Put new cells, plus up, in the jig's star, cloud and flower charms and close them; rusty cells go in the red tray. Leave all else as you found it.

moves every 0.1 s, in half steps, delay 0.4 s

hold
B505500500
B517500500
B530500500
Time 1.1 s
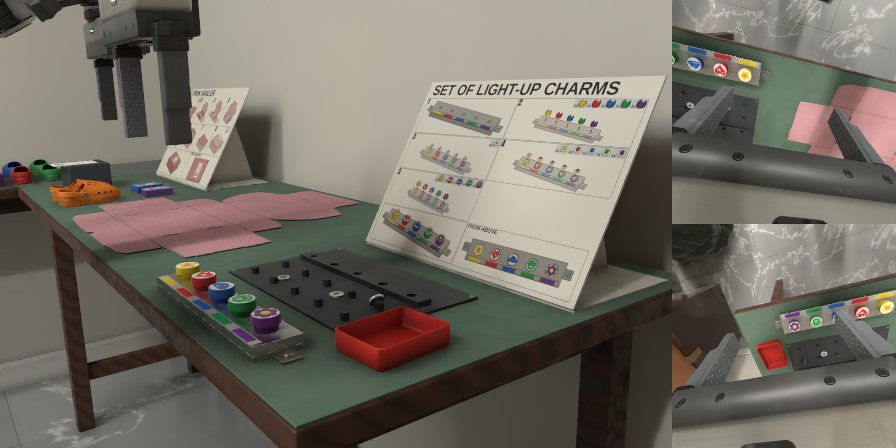C513 R459511392500600500446500584110e428460326 L426511467500600500446500584110e369466511

B533500500
B524500500
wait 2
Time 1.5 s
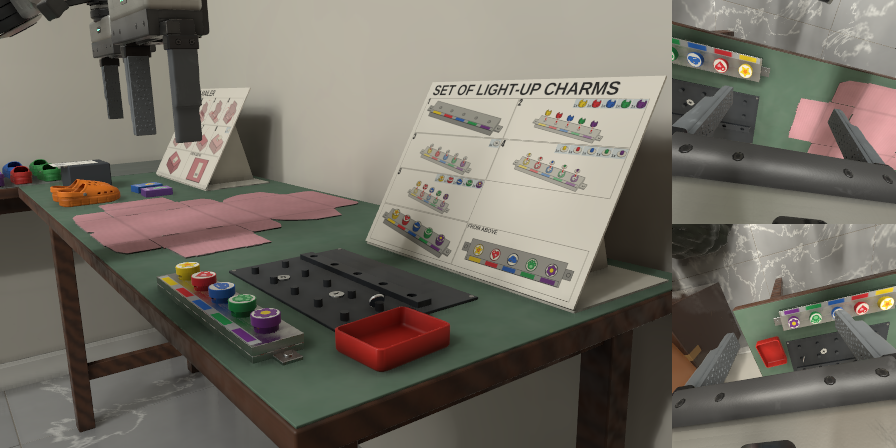C513 R464511395500600500446500584110e433460330 L431510471500600500446500584110e374466514

hold
hold
hold
hold
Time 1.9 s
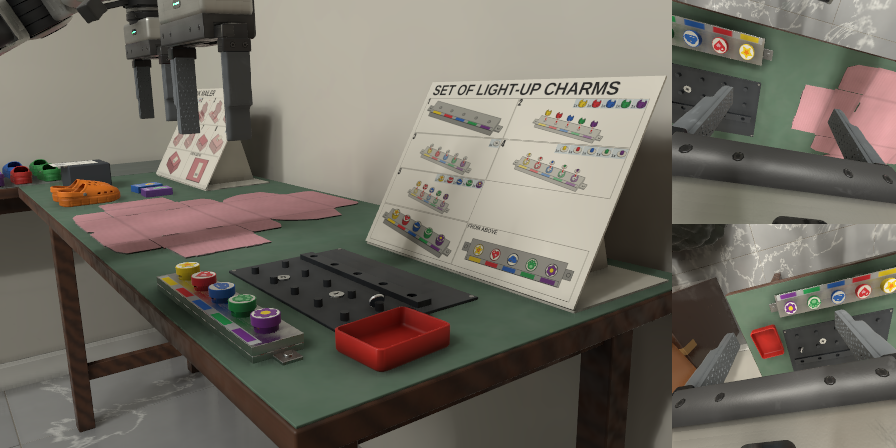C513 R469511399500600500446500584110e439460333 L437511474500600500446500584110e380466518

L492500512
L483500525
L475500539
L472500543
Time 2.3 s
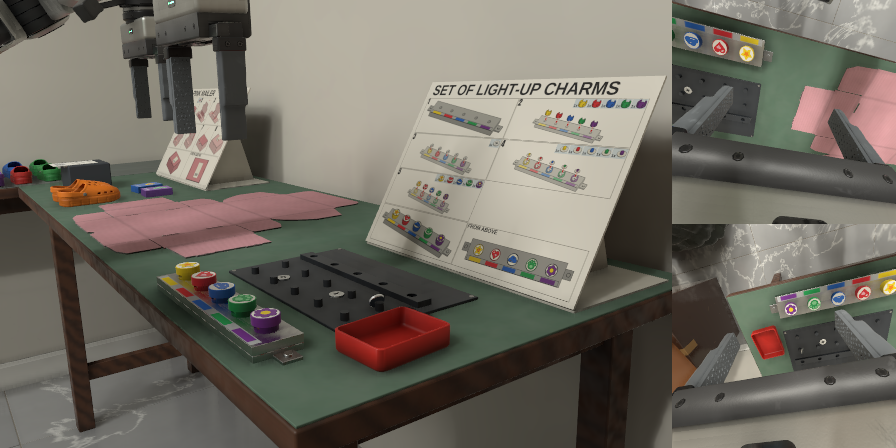C513 R469511398500600500446500584110e438460333 L436511474500600500446500584110e379466517

L477500535
L483500523
L492500512
hold
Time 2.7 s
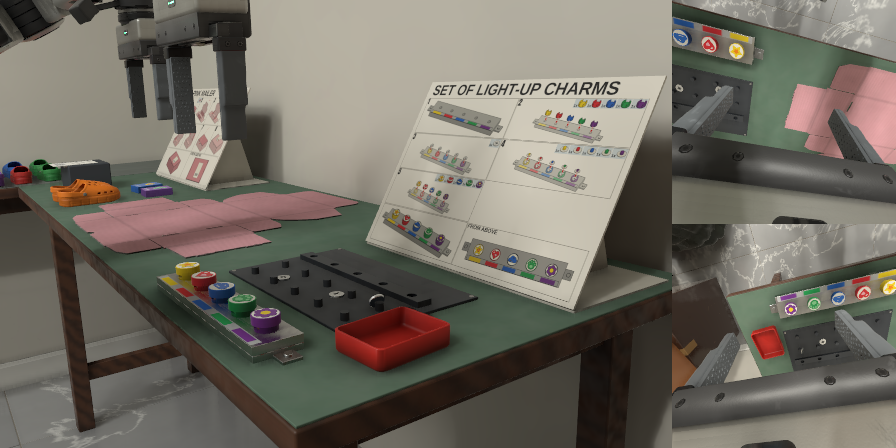C513 R469511398500600500446500584110e438460333 L432511481500600500445500584110e374467523

hold
hold
hold
R502500498502504500500
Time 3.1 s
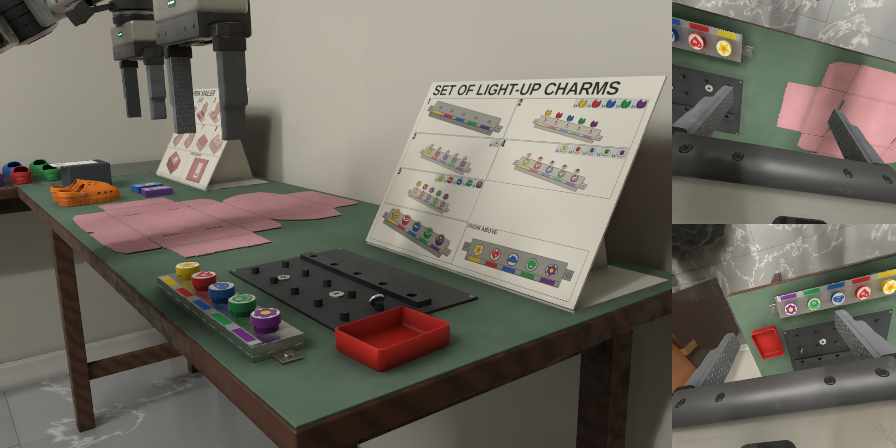C513 R469511398500600500446500584110e438460333 L429511485500600500446500584110e371468525

R504502494502508500500
R506504488504514500500e492506488
R507504484508518500500e489510482
R509506482510524502500e487516476
R511508480512528504500e487520474
R513512478514532505500e487526470
R513516478516536505500e485530465
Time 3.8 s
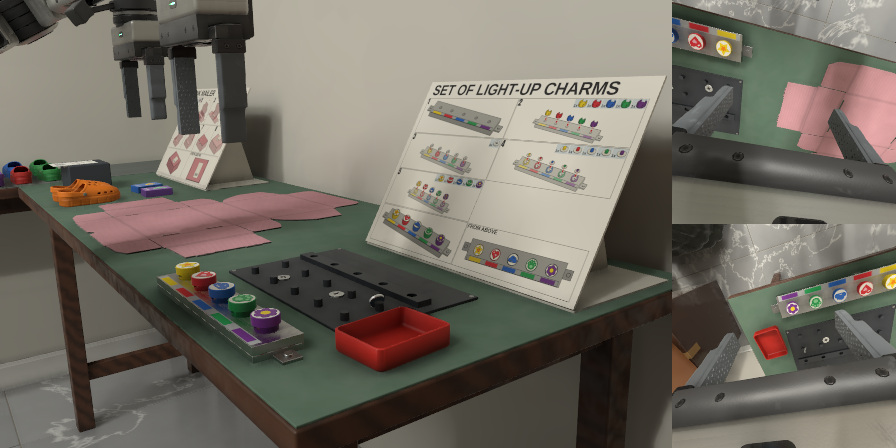C513 R470512397500600503452498588110e437462330 L430511485500600500446500584110e371468525

R511520480518540509500e485536465
R511524484520542511500e487542468
R510528490522542513500e489548470
R508530498523542515500e493554472
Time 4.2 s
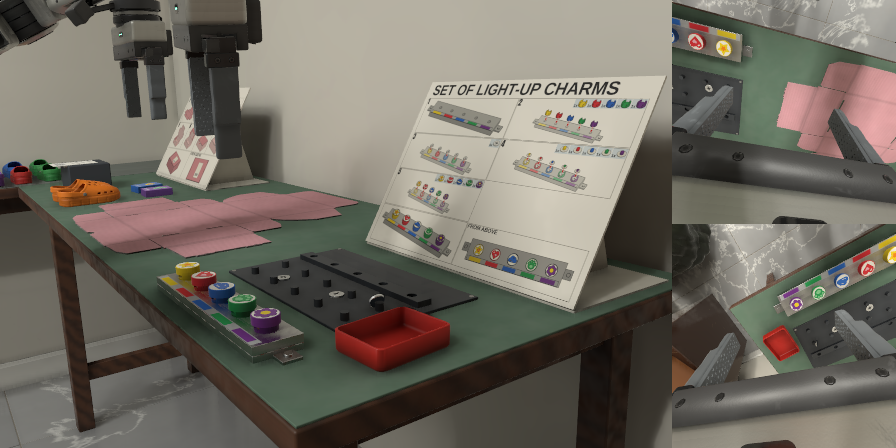C513 R472514392499599513472488595110e434467324 L430510484500600500446500584110e371468525

R506534506523540519500e497556476
R503536516523540523500e503558482
R501538528523538525500e508562488
R497536540521534527500e516562497
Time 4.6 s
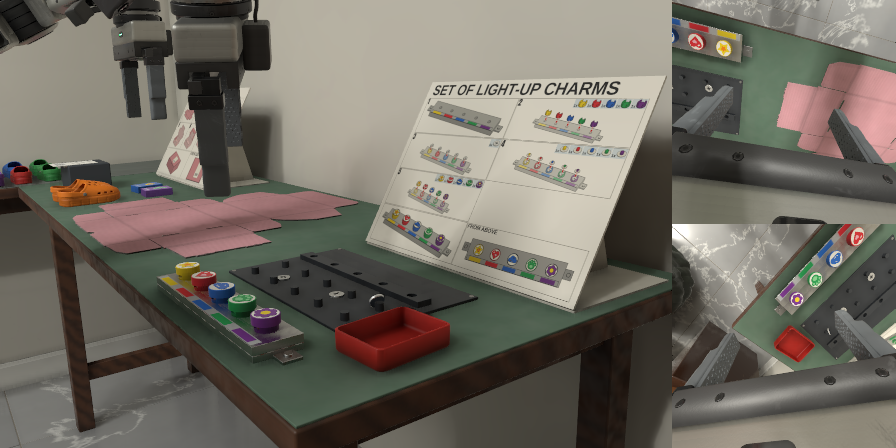C513 R475519390497596529505472596110e432478317 L429511484500600500446500584110e371468525

R492534550519530529500e524560505
R490532560517526529500e528556511
R488528568517524531500
R481526573513520530500e535546523 Le500502500
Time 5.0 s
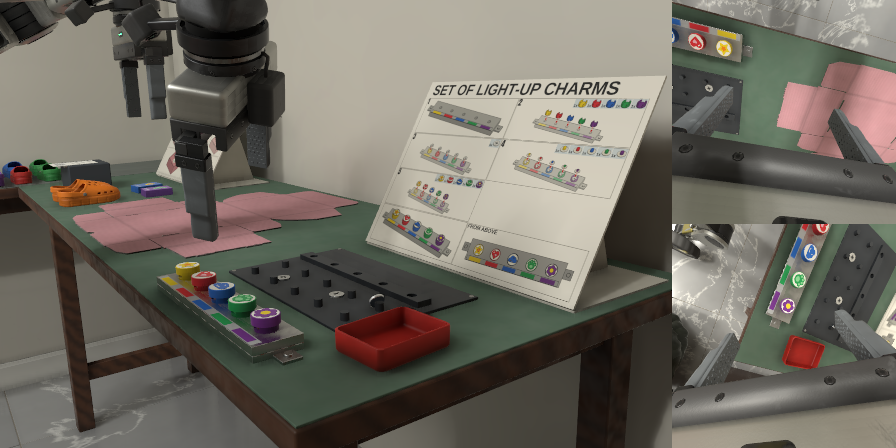C513 R475527394491588547537459584110e434491315 L429511484500600500446500584110e371468525

R477520577509516530500e539538529
R471514585507514530500e547530540
R469516581503512528500e543518540
R467512571499510524500e539508539
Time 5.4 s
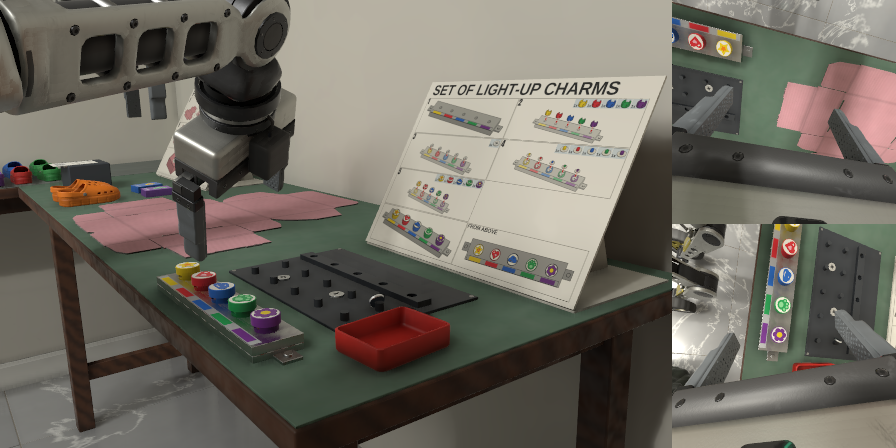C513 R473534407483578560561461569110e440502318 L429511485500600500446500584110e371468525

R466508567495506520500e539502541
R468508563493506518500e537496541
R470506555491506516500e533494541
R470506547490506514500e529488537
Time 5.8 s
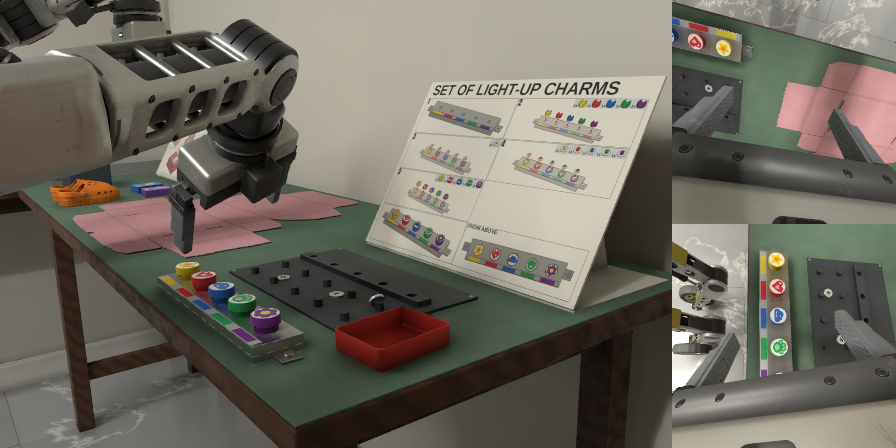C513 R467537424473572564574473561110e449506327 L430511485500600500446500584110e371468525

R473508539490506510500e525480535
R477508533490504508500e521480531
R481506527490504506500e519480529
R485506521490504506500e513480524 Le500500500
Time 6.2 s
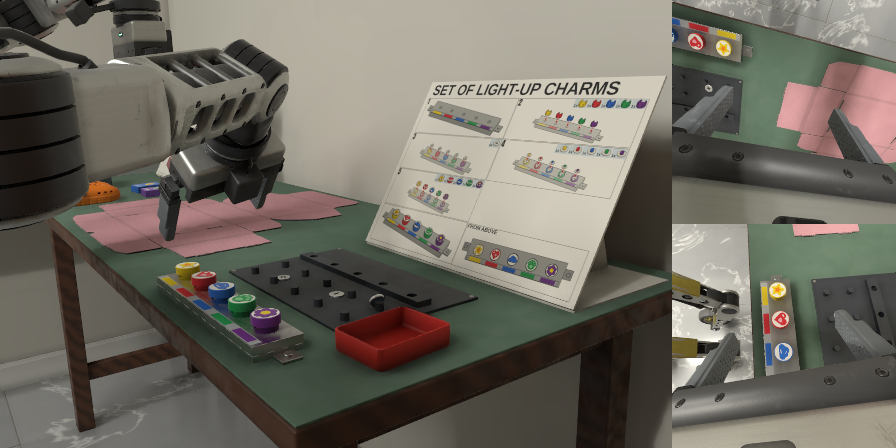C513 R460538437467571561580487559110e456505336 L430510484500600500446500584110e371468525

R487506516492504504500e509482518
R492504512494504502500e507486516
R494502508494504500500e506490512
R496502504496502500500e504492510
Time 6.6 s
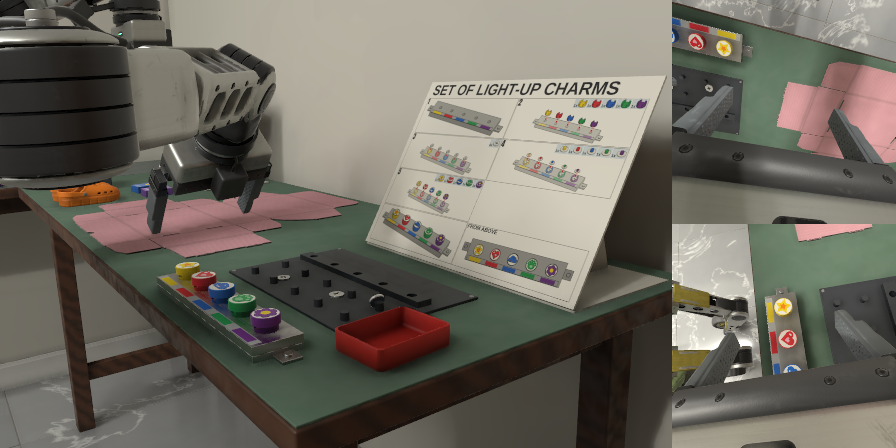C513 R455540444465574557582496557110e460500343 L429511484500600500446500584110e371468525

R498502502e502496504
Re500500500
R500500500
hold
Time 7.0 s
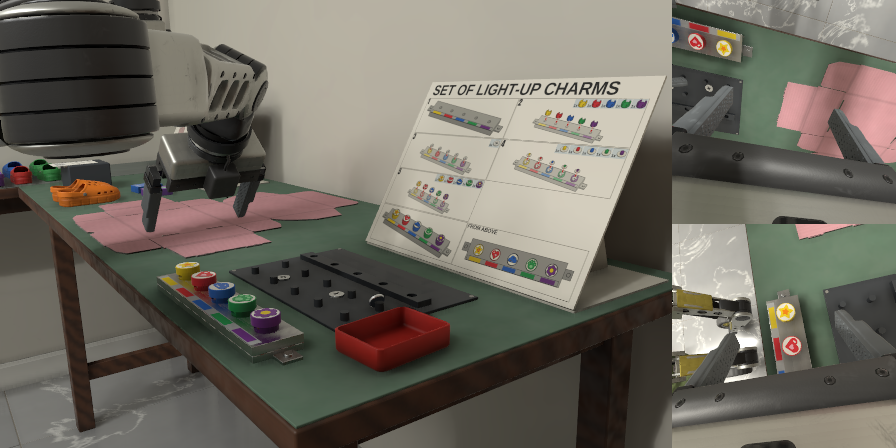C513 R453541446465577554584500555110e461498345 L429510484500600500446500584110e371468525

R500498500500500500460
R496510508500500500460
R487526522500500500460
R477544537500500500469
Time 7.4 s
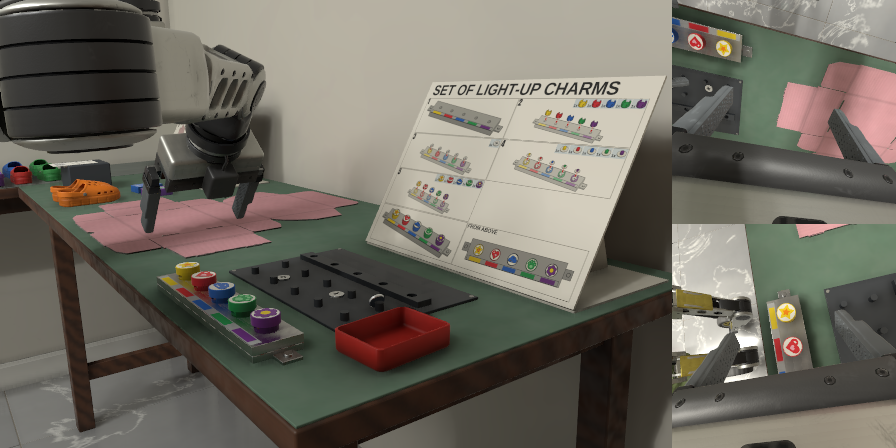C513 R453541446465577554584500555110e461498345 L430511485500600500446500584110e371468525

R468560551
R470564545
R483558525e509518528
R494542508e504510510 L500500500
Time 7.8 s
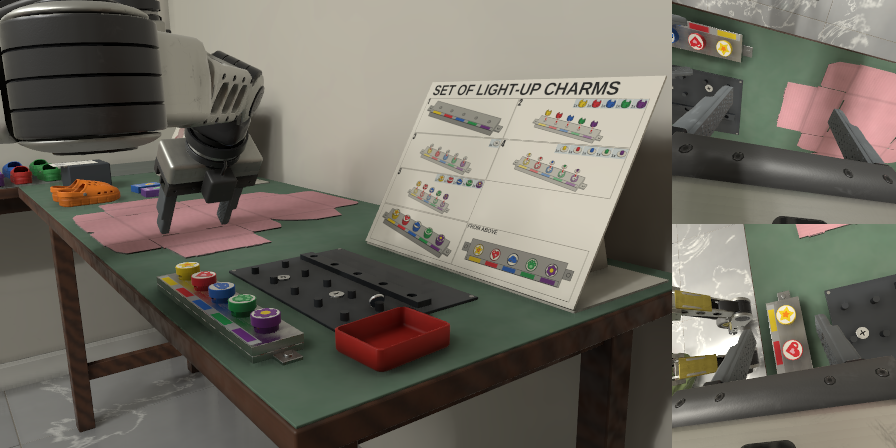C513 R451545449465577554584500555053e463499349 L430511484500600500446500584110e371468525

R500524502e502502506
R500510500e500506500
Re500500500
hold
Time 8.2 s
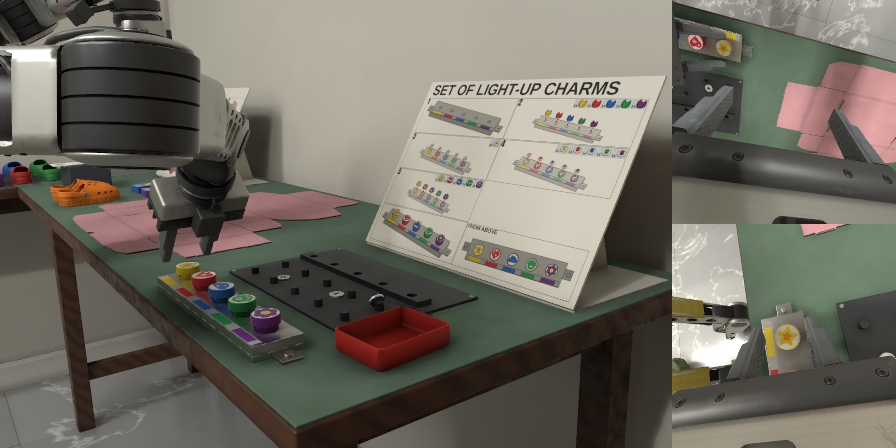C513 R446557457465577554584500555046e466503356 L430510484500600500446500584110e371468525

hold
R500500500500500500460
R500500500500500500460
R500500500500500500466
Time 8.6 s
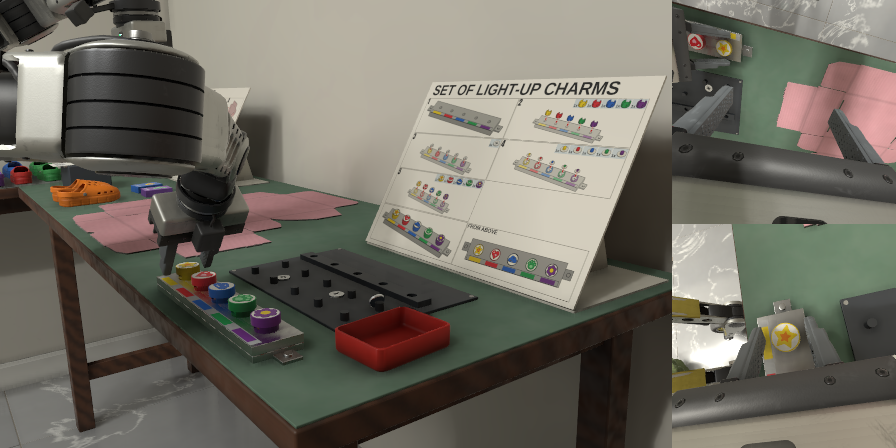C513 R446560457465577554584500554046e466503357 L430511485500600500446500584110e371468525

hold
hold
hold
R500496500
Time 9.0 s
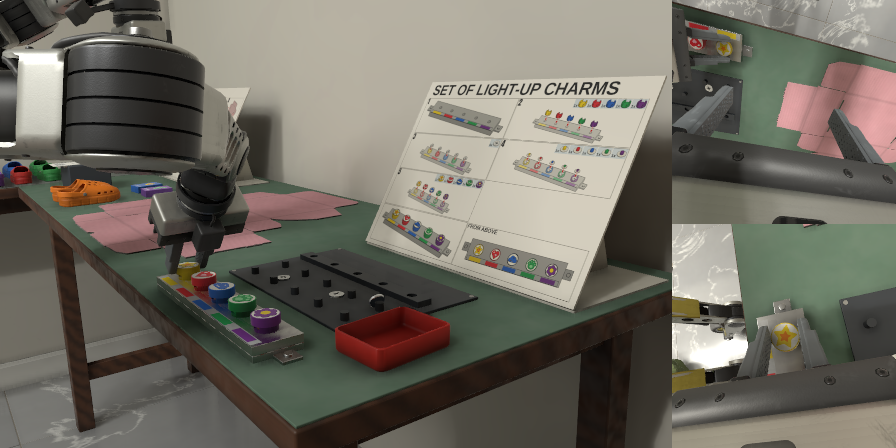C513 R446560457465577554584500554031e466503357 L430511485500600500446500584110e371468525

R500492500
R500488500
R500482500
R500474500
R504478498
R528492501
R558500504
R588504505
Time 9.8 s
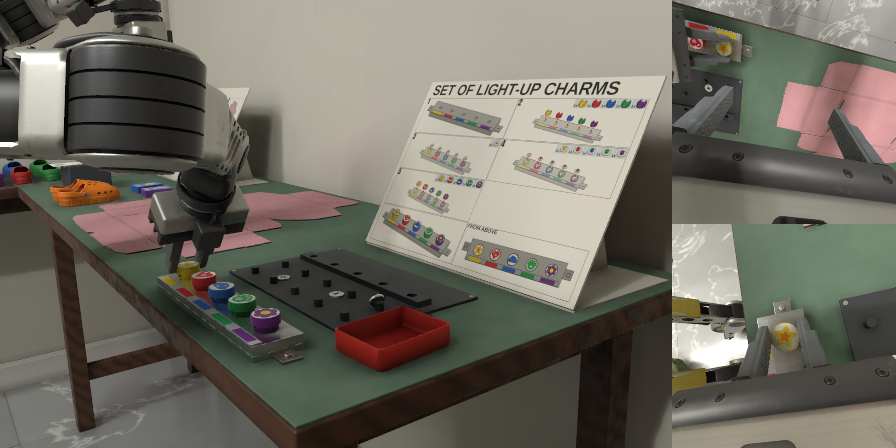C513 R446557457465577554584500555031e466502356 L430511485500600500446500584110e371468525

R612504508
R626504509
R628504509
R616512508
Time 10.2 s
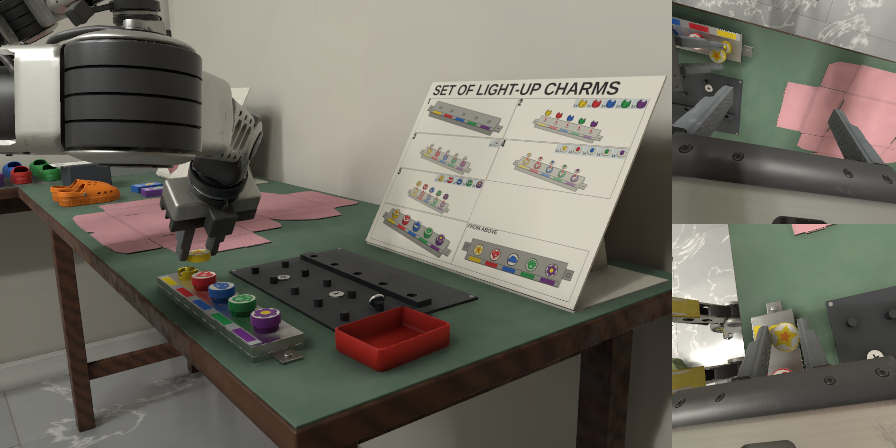C513 R454556458465577554584500555031e466503357 L429511485500600500446500584110e371468525

R594522507
R556536504
R522542501
R504534500e502508510
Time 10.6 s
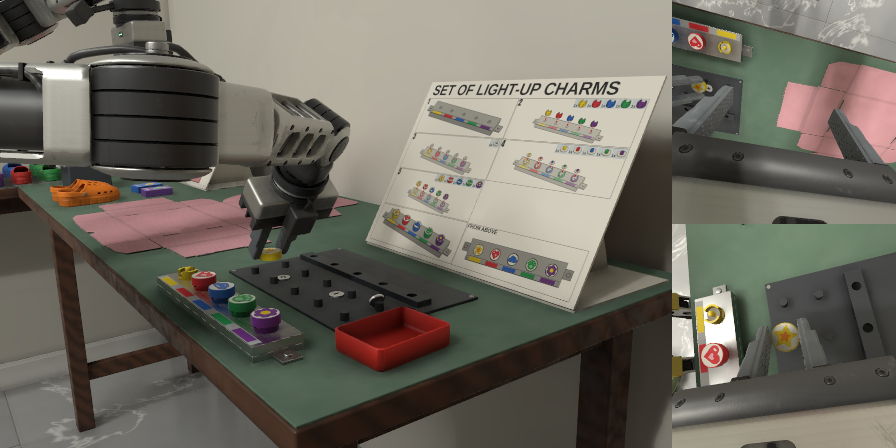C513 R481556459464576554584500555031e468507367 L430511485500600500446500584110e371468525

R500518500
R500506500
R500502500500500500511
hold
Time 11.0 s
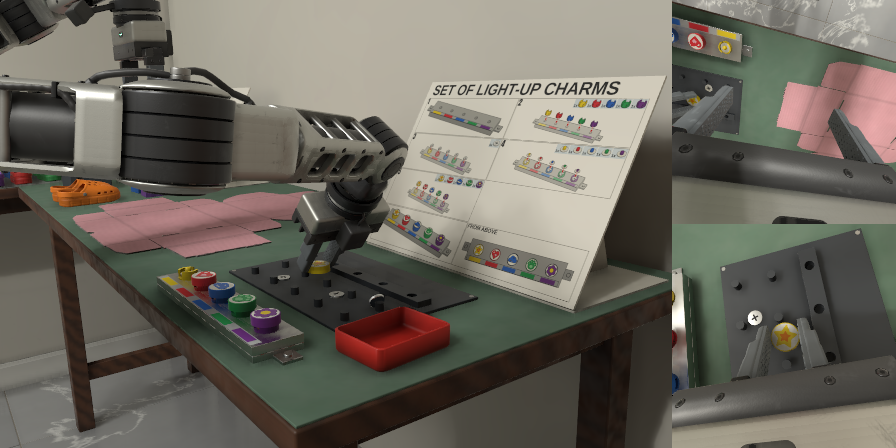C513 R490564460465577554584500555031e468510373 L430511485500600500446500584110e371468525

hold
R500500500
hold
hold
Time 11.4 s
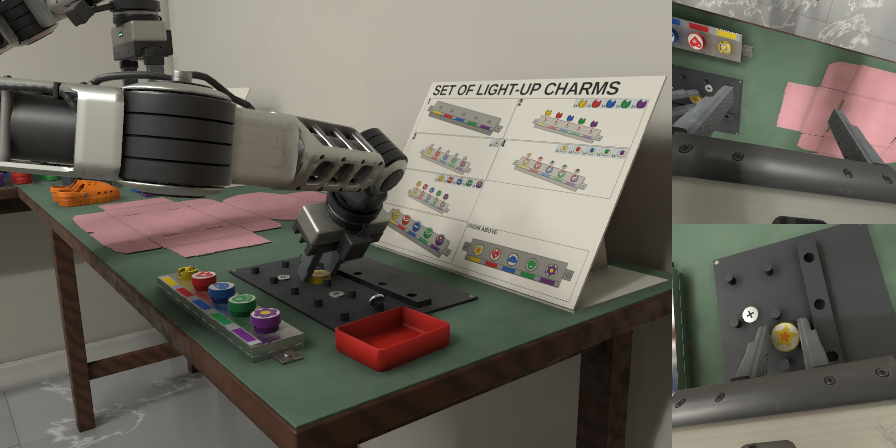C513 R491565460465577554584500555042e468510373 L429511485500600500446500584110e371468525

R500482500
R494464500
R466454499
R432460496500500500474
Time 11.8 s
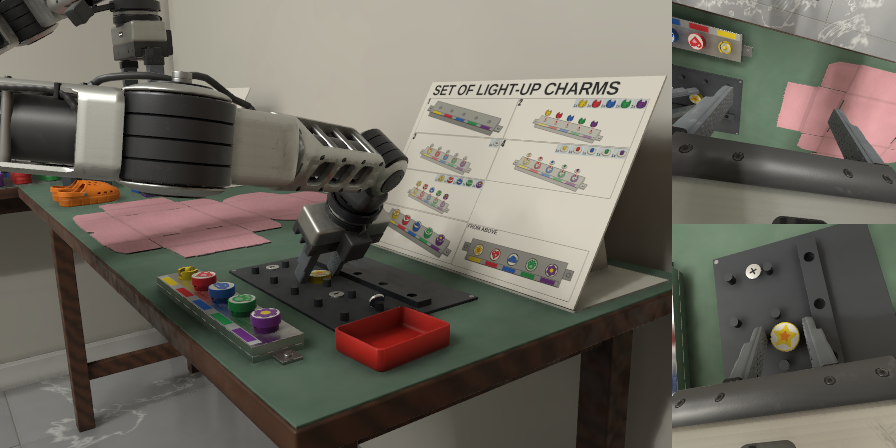C513 R491565460465577554584500555042e468510373 L430511485500600500446500584110e371468525

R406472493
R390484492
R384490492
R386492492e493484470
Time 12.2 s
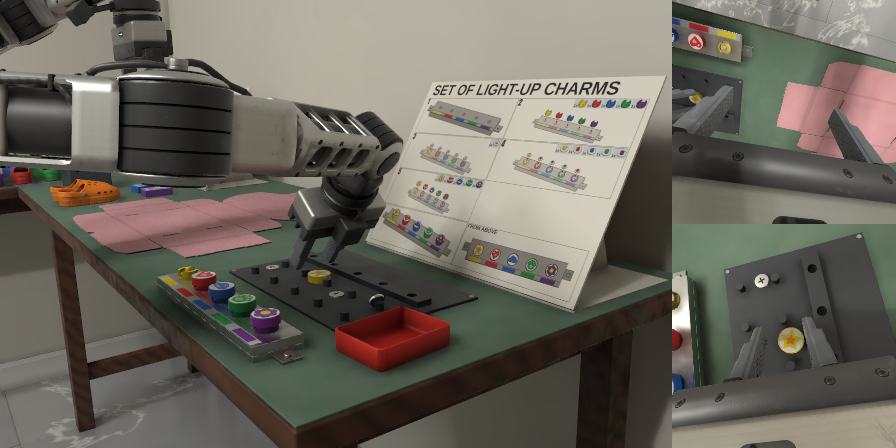C513 R486558460465577554584500555042e468506367 L430511485500600500446500584110e371468525

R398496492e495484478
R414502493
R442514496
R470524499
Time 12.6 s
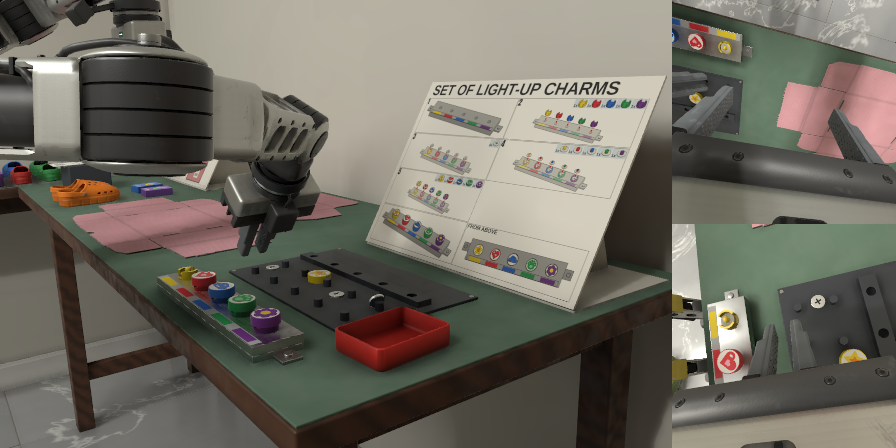C513 R463554458466577554584499554016e466503358 L430511485500600500446500584110e371468525

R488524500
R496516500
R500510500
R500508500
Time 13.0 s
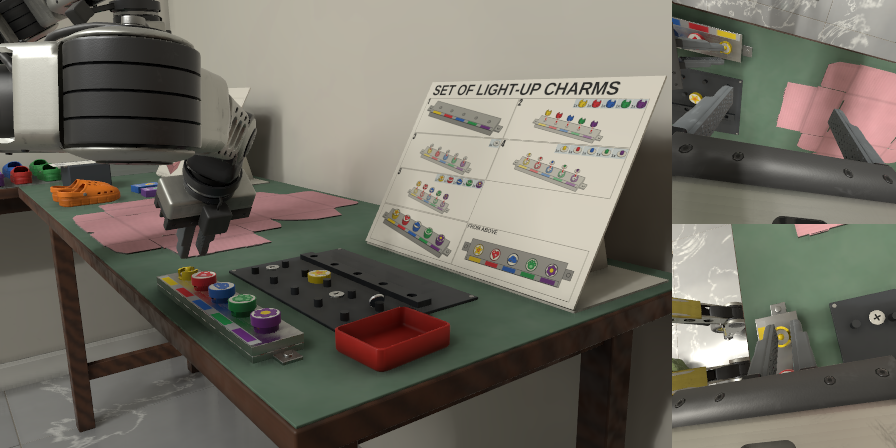C513 R447556457465577554584500554016e466502356 L429511485500600500446500584110e371468525

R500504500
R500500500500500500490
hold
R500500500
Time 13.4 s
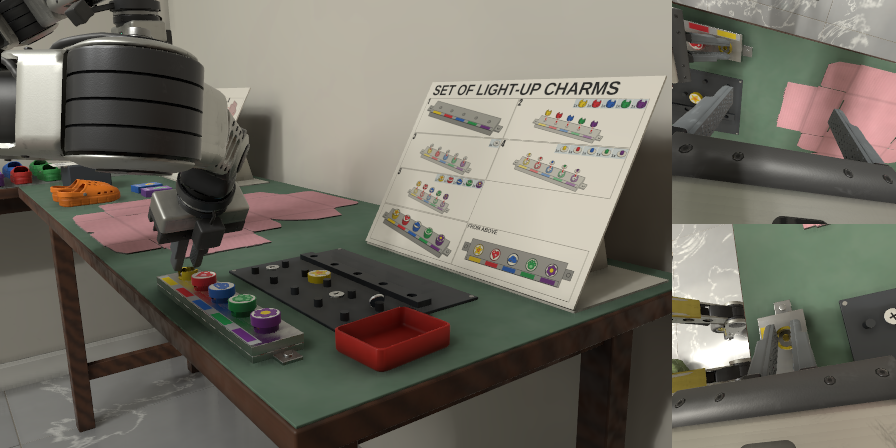C513 R446559457465577554584500555016e466504357 L430511485500600500446500584110e371468525

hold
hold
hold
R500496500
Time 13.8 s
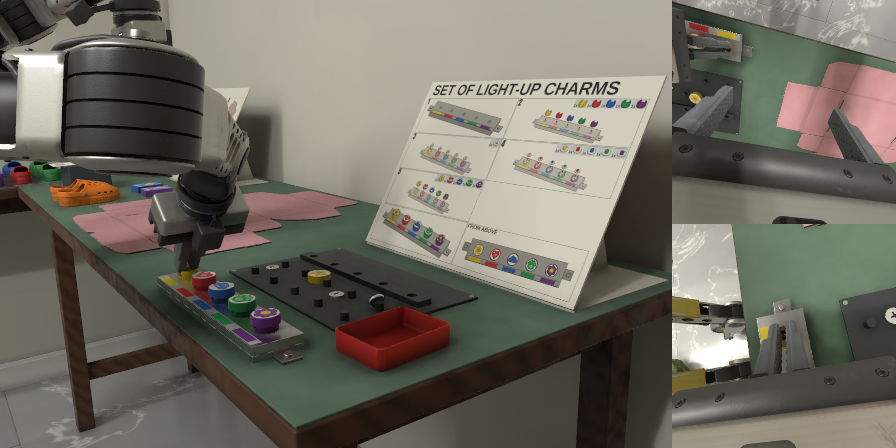C513 R446560457465577554584500555007e466504357 L430511485500600500446500584110e371468525

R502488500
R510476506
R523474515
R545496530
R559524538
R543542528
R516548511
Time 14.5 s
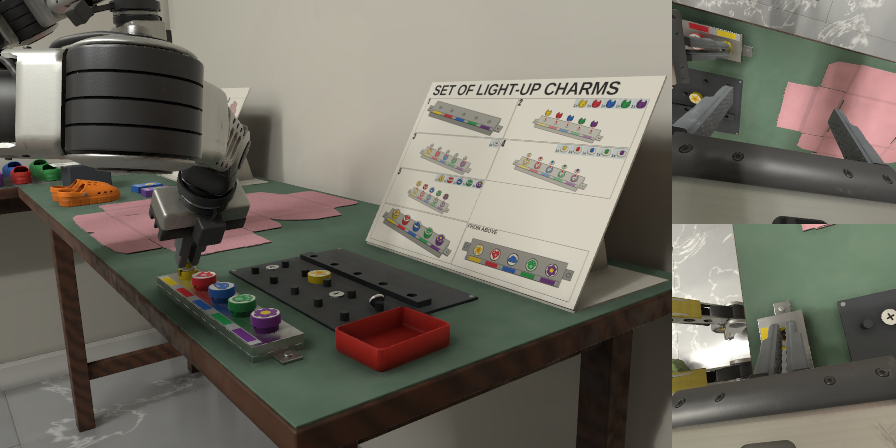C513 R447556458465577554584500555007e466502357 L429511485500600500446500584110e371468525

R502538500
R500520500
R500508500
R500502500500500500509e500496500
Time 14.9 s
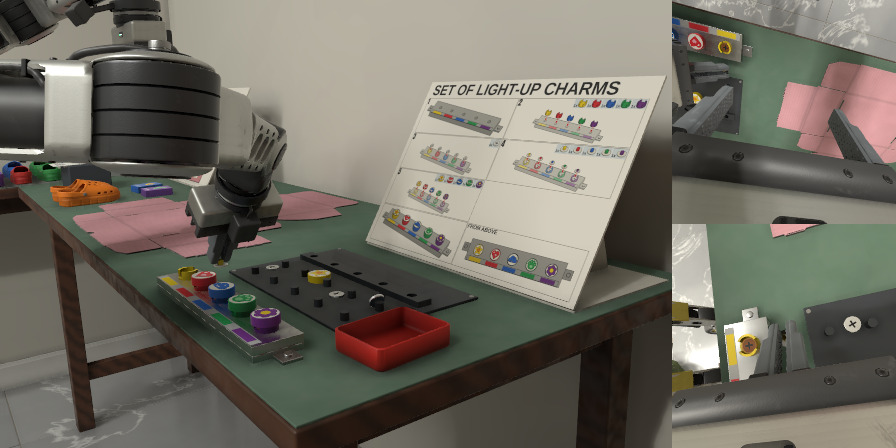C513 R457561464465577554584500555007e467507364 L430511485500600500446500584110e371468525

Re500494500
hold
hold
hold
